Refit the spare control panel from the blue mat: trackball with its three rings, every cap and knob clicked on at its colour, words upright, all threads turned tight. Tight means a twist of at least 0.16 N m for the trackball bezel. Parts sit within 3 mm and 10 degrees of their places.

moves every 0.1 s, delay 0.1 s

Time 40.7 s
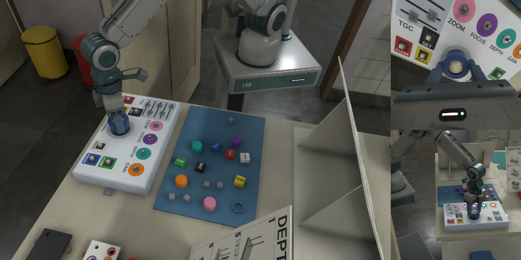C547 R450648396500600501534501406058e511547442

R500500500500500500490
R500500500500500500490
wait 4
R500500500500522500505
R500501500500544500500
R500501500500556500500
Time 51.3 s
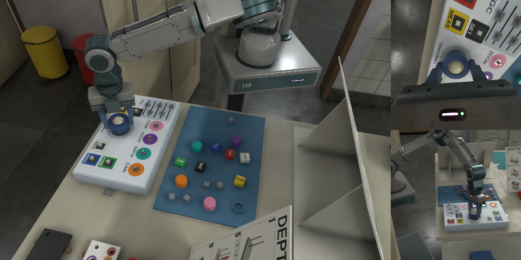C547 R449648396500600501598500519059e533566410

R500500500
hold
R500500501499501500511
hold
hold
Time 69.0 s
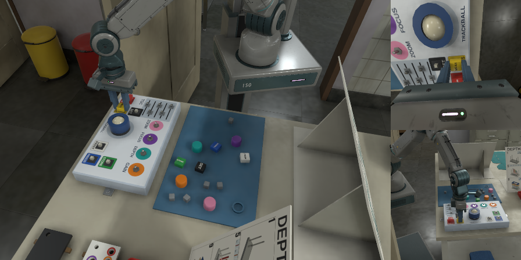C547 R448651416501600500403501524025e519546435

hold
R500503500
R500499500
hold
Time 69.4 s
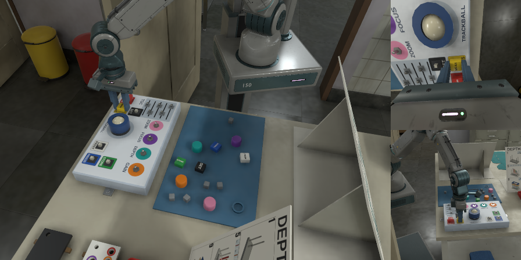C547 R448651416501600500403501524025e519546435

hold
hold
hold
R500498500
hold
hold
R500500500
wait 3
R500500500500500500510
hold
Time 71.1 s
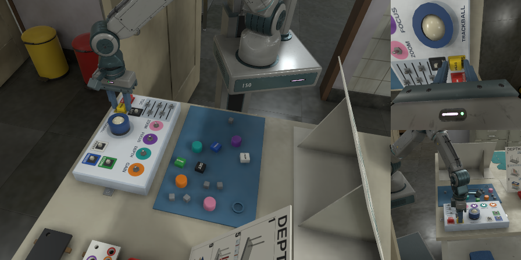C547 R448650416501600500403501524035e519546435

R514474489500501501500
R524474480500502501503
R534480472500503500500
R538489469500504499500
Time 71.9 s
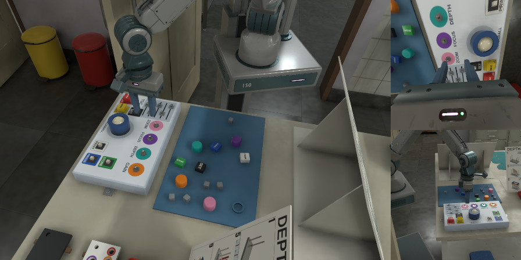C547 R471639397500600500405500531038e537538434

R541508466500504499500
R541509466500504500500e524506486
R541511466500503500500e524507485
R541512466500503500500e522508485
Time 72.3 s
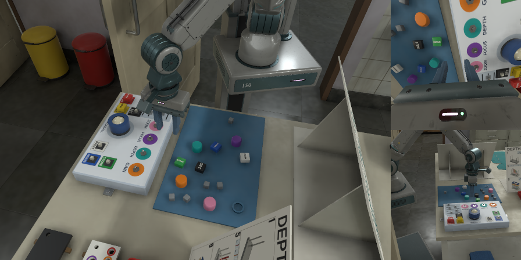C547 R488642383500600501407500537038e546538429

R540514467500504499500e519510485
R537515470500504499500
R531515475499503500500
R521513482499502500500
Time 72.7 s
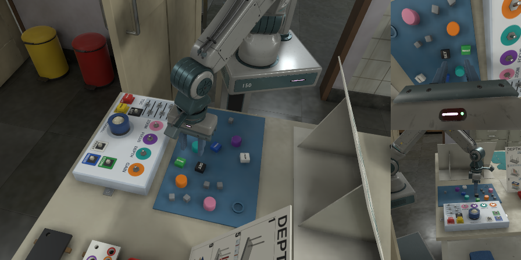C547 R503648370501600501409501541038e555542423

R512511490
R505507495
hold
R500500500500500500500
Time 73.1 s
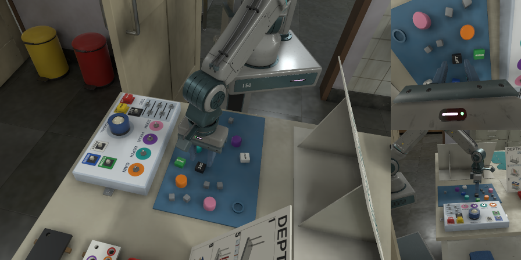C547 R508652366501600500409501542038e558545420

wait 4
R500501500
hold
hold
hold
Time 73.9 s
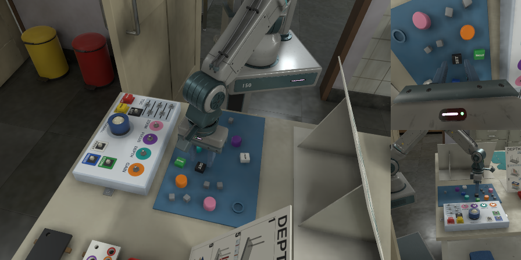C547 R508652366501600500409501542038e558545420

R499507501
R498514501501499501500
R498518500
R499516499
R499511500
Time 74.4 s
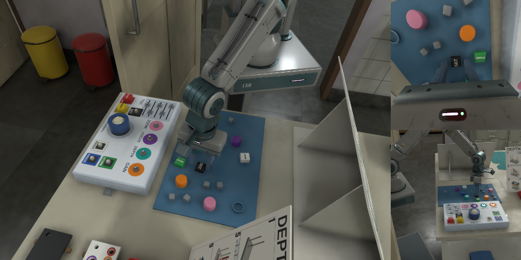C547 R507657366500600501409499542038e557548418

R499507501
R500503500
hold
hold
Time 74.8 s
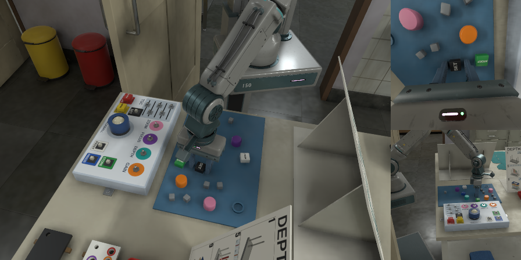C547 R507660366500600501409499542038e556549416

R500500500500500500463
hold
hold
hold
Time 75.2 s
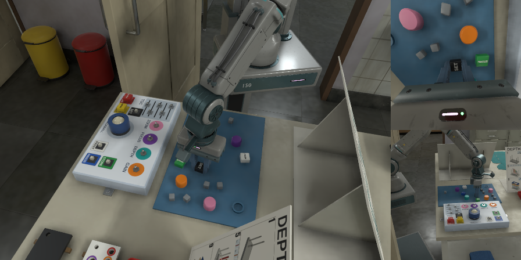C547 R507660366500600501409499542025e556549416

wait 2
R499493502
R496486505
R487479513500499500500
R478477521500498500500
R470478528500497500500
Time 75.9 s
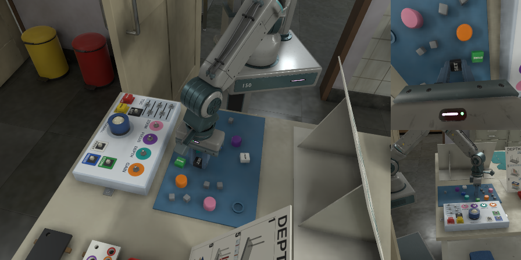C547 R505656368500600501409499541025e556546419

R466482533500496500500
R464486535500496500500e483489515
R463488535500496500500
R463491536501496500500
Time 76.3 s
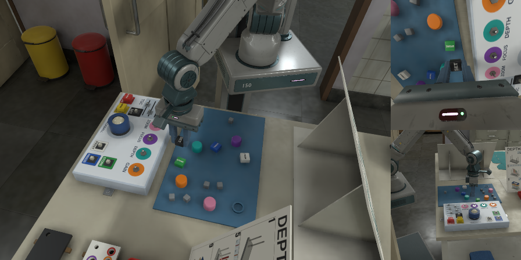C547 R492648381500600501407500537025e549540426

R462493536501496500500
R462494536500496500500
R463495536500496500500
R463498537500496501500
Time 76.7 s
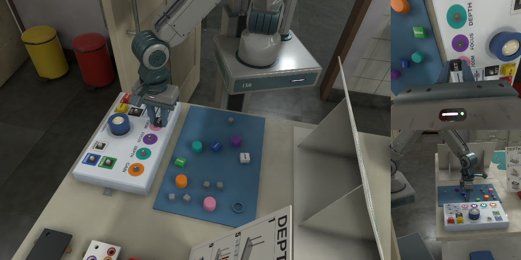C547 R477645396500600501405500531025e541538432

R463501535500496501500
R468503530500497500500
R476504523501498500500
R486505514
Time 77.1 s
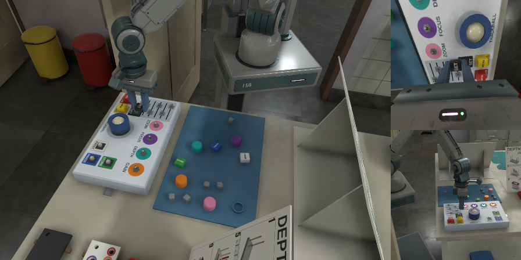C547 R462645410500600501403500526025e531538436

R493505507500499501500
R498504503
hold
hold
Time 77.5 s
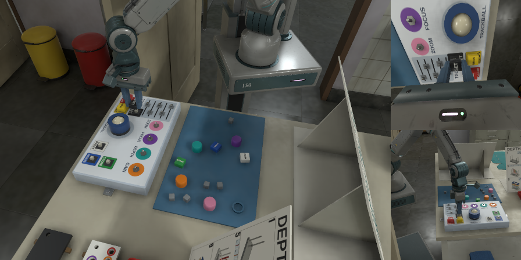C547 R458646414500600501403499524025e528539437

hold
R501503499500500499500
R502505499
R502508499
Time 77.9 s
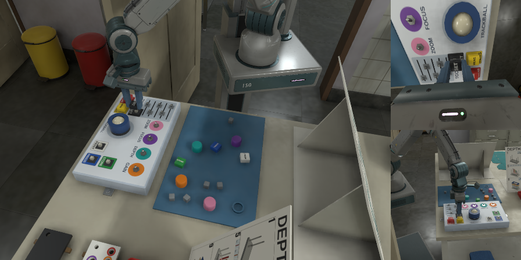C547 R459647414500600501403500524025e528539437

R501508499
R500508500e498504495
R500507500e498504496
R500507500e498504497
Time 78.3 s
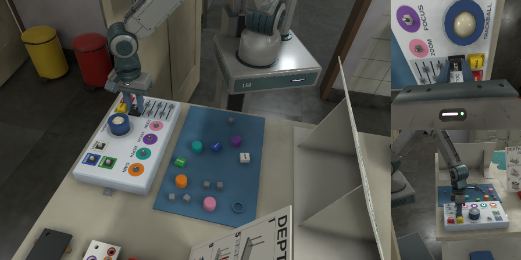C547 R459650413501600501403500525025e527541435

R500507500e497504498
R500507500e498503498
Re498503498
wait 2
R500502500
R500499500
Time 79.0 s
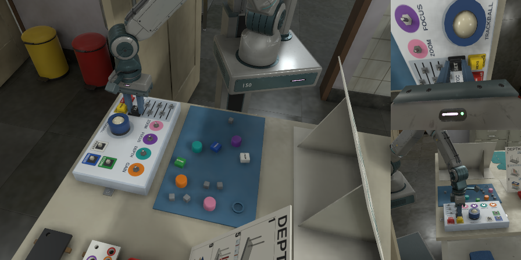C547 R459651413500600501403500524025e527541435

hold
R500498500
hold
hold
R500500500
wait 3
R500500500500500500510
hold
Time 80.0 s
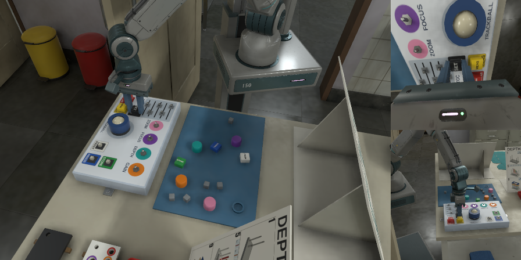C547 R459651413500600501403500524025e527541435

hold
hold
R500497500
R500489500
R506482497500503500500
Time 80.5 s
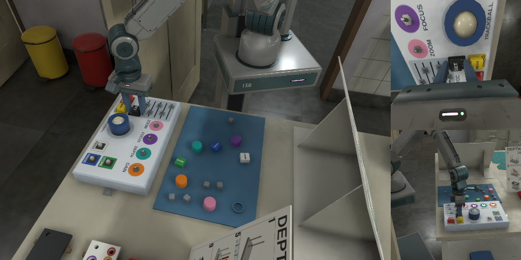C547 R459651413500600501403500524035e527541435

R520479490500509500500
R536483483500514499503
R547489477500520500500
R552495475500524500500
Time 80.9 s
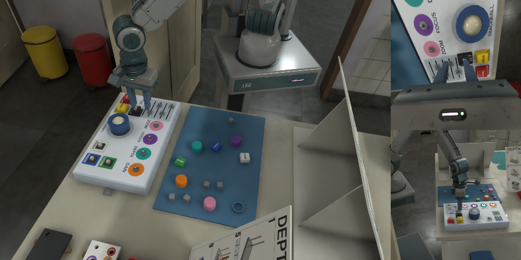C547 R466644410501600501406500535038e534537436

R554499474500525500500
R553501474500525499500
R553503474500526499500
R553504474500526500500e537501493
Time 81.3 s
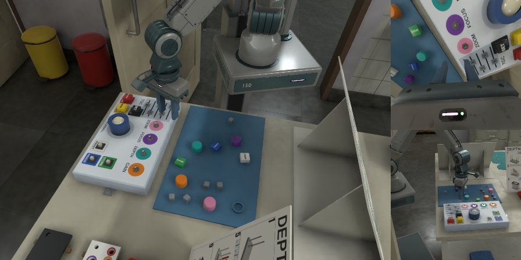C547 R488643399500600500424500565038e550533435

R554505474500526500500e538502493
R554506474500525500500e537504493
R553507475500525499500e535506493
R553508475500525499500
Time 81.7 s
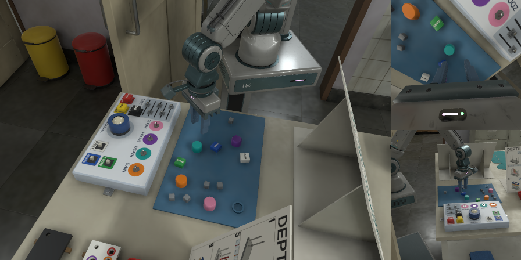C547 R510644389500600501452500588038e565534432

R553510475500526500500
R549511476500524500500
R540511480500521500500
R529510486499516499500
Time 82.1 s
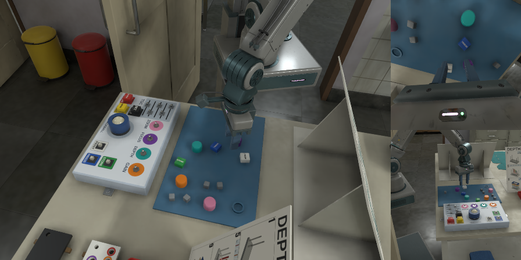C547 R531648379500600501486499599038e580538429

R517509492499510499500
R508506496500505500500
R502503498500502500500
hold
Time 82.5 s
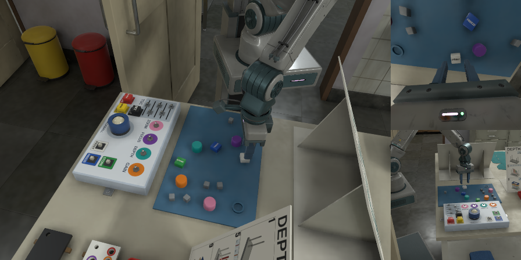C547 R539652375500600501503499600038e585541427

hold
hold
R499507501500498500500
R497514502500497500500
